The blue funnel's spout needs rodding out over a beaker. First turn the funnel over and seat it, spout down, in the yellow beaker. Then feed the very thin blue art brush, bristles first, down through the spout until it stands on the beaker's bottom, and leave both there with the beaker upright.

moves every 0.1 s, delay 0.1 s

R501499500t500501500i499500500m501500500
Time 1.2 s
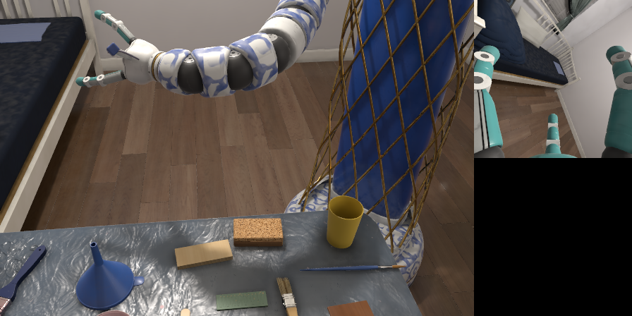C538 R430594464417507556549462578142t500418647i571541647m429541647e533581474

R501502497500499500500t500512500i490494500m510494500
R499505492499496500500
R496511482498492500500t500511499i491495499m509495499
R492517471497487499500t500507499i491495499m509495499
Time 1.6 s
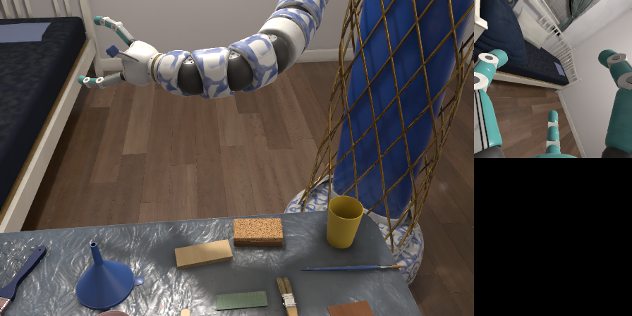C538 R430596462415508553546462580124t500430647i561535647m439535647e533581474

R489522462496483499500t500506500i490495500m510495500
R487525456496479499500t500505500i490494500m510494500
R487525454495477499500t500506500i489494500m511494500
R488524454494476498500t500507500i490494500m510494500
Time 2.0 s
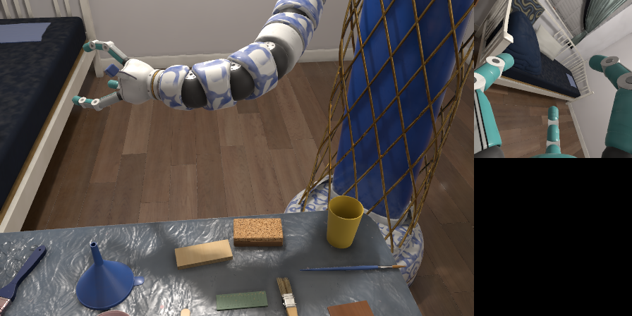C538 R425604448407510534529465589102t500437647i549529647m451529647e531583475

R490521456494475498500t500508500i496497500m504497500
R492518458494475498500t500508500i496497500m504497500
R494516460494475498500t500508500
R496513462495475498500t500500501i494497500m506497500
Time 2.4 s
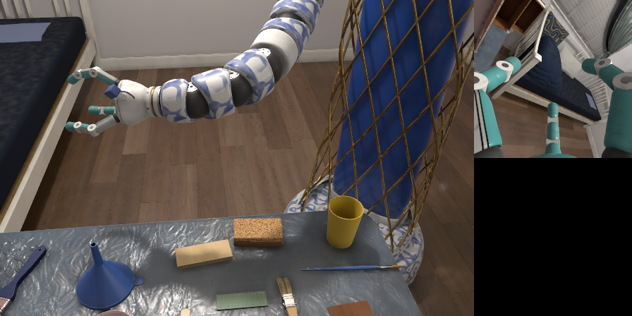C538 R421611433401513509504471596085t500447646i543525647m457525647e530586479

R498510465495475498500t500513499i479488496m521488496
R499507467494475498500t500504500i495497500m505497500
R501504469494475498500t500519497i484491496m516491496
R504503471494475498500t500497500i511507501m489507501
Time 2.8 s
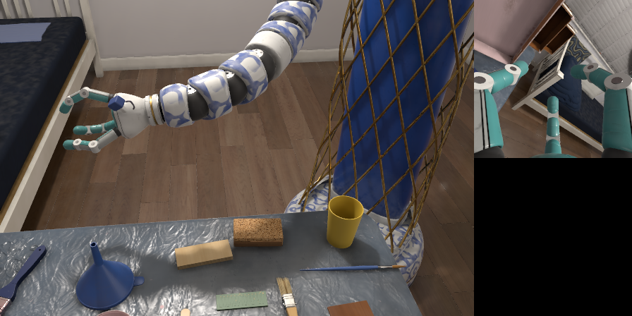C538 R420614421403515482478477595061t500456646i531518645m469518645e529590485

R506503474495475498500
R508501477495475498500i513507502
R510499479494475497500i506503501m494503501
R512497480494475497500
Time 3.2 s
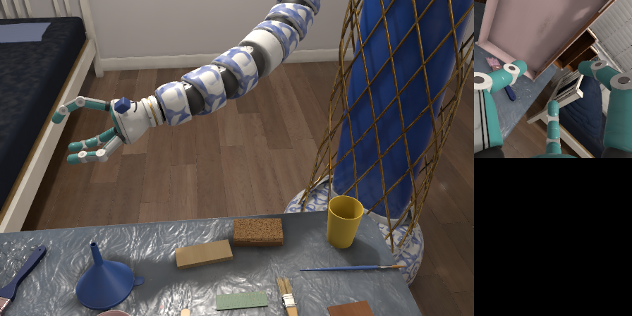C538 R422616412412517456454483587079t500452646i541524646m459524646e528593492

R512497484495477498500
R511497489496481499500
R510497493497485499500
R509497494497487499500
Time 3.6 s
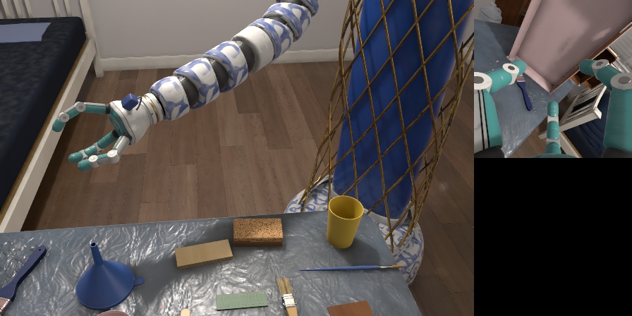C538 R426616406424516438436488576080t500452646i541524647m459524647e526594497

R509496495497488499500
R508495496497488499500
R509493495497488499500e498489500
R509492495497488499500
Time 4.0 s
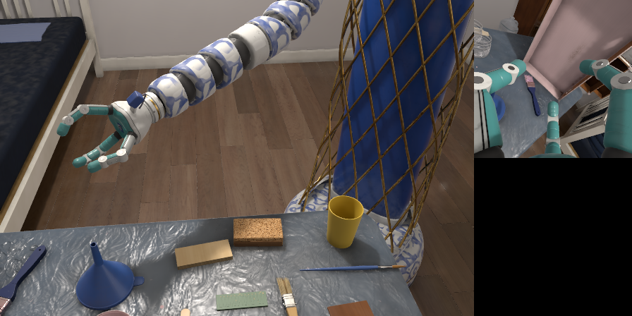C538 R429616404432516428427491567080t500452646i541524647m459524647e526593499

R511493495497487499500
R516494495497483498500
R520496496496480497500
R522496498496479497500
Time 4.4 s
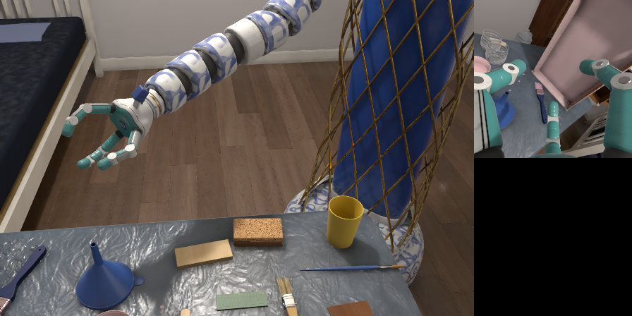C538 R434614402445514418416495555080t500452646i541524647m459524647e525590500

R522496499496479497500
R518496500497483498500
R514497501498487499500
hold
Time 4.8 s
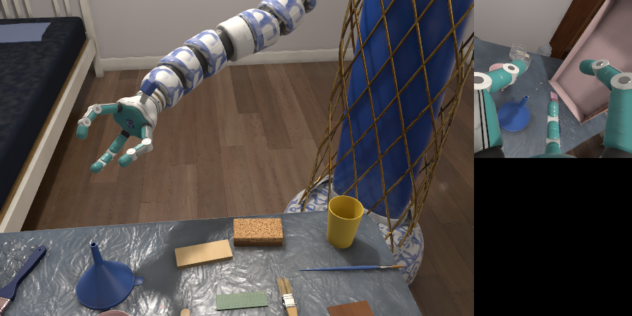C538 R441614401462513408407500538080t500452646i541524647m459524647e521592504

hold
hold
hold
hold
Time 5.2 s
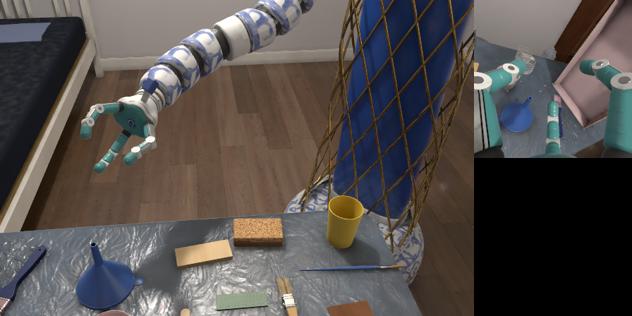C538 R442614401465512407406500535080t500452646i541524647m459524647e520592505

hold
R502497500
R503496499
hold
hold
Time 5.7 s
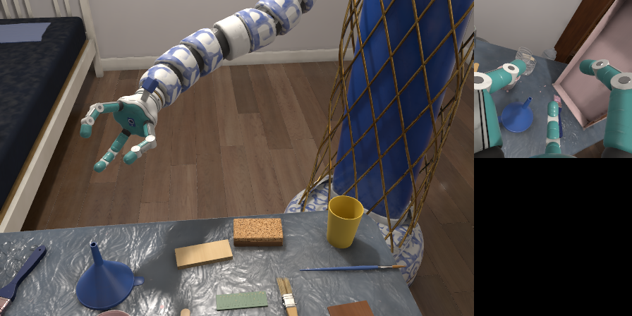C538 R442613401465512407406500535080t500452646i541524647m459524647e520592504

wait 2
R501501501
R501505501e499506501
R501511500e499513500
R501518500e499521500
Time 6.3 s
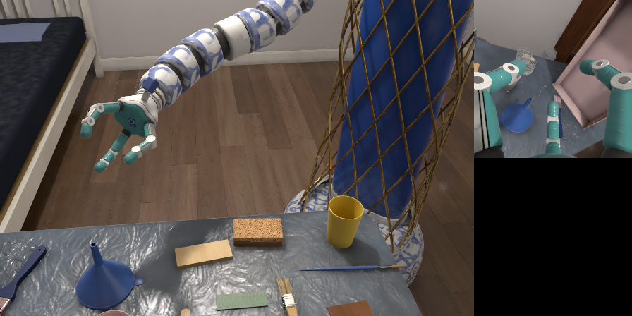C538 R442614401465512407406500535080t500452646i541524647m459524647e520593505

R501525500e499526500
R501531500e498529501
R502532500e498530501
R501530500e498529501
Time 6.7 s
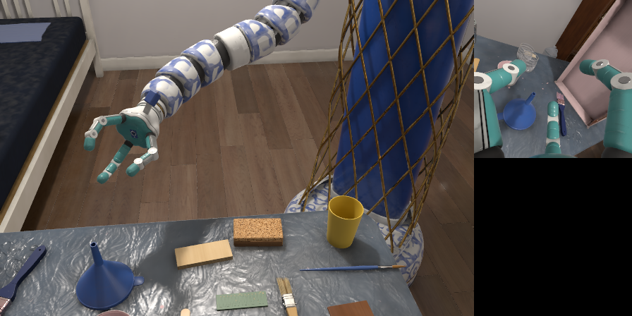C538 R442623401465512407406500535080t500452646i541524647m459524647e520602505

R502528500e499528500
R501527500e499527500
R501527500e499527500
R501525500e500527500
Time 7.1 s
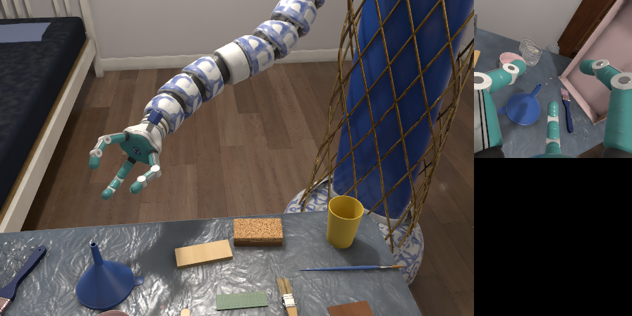C538 R442633401465512407406500535080t500452646i541524647m459524647e519611505

R502526500e500528500
R502526500e500528500
R501526501e500527500
R501525501e499527500
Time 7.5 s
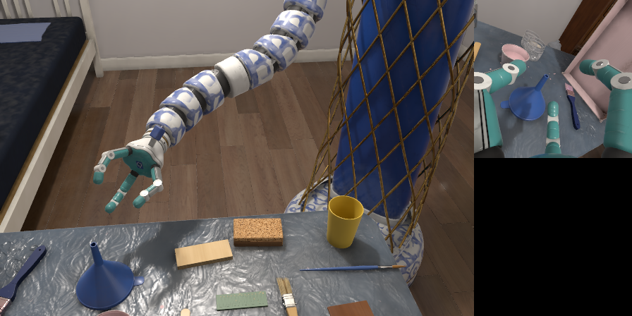C538 R442642401465512407406500535080t500452646i541524647m459524647e520620505

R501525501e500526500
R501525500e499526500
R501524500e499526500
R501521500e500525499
